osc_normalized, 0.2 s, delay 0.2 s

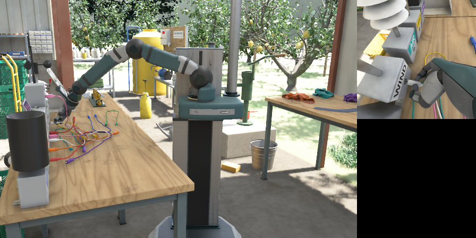R -24 -745 33, 53 -50 -69, -84 -20 -50, 1, tips 17 34 107, 19 56 109, 7 45 62. Base. Camera 1569 -142 482, -97 2 -25, 2 100 1

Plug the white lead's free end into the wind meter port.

[0.004, -0.018, 0.001, 0.000, 0.000, 0.000, 1.00, 0.000, 0.000, 0.000, 0.000, 0.000, 0.000, 0.000, 0.000, 0.000, 0.000, 0.000, 0.000]
